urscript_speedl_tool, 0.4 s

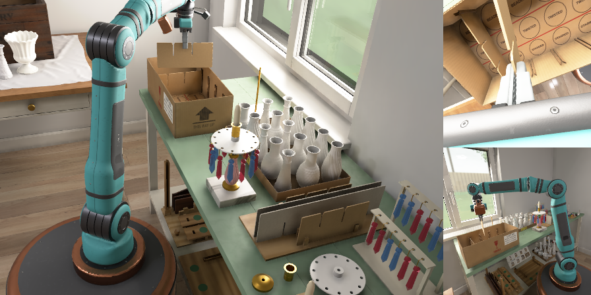R -111 684 1794, 1 100 0, 13 0 -99, 2. Base. Camera 962, 3 55 83, 100 -6 0

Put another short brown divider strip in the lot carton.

speedl(in_tool([0.002, 0.001, 0.004, 0.00, 0.00, 0.00]), a=5)
rq_move(254)
set_base([0.000, 0.000, 0.000])
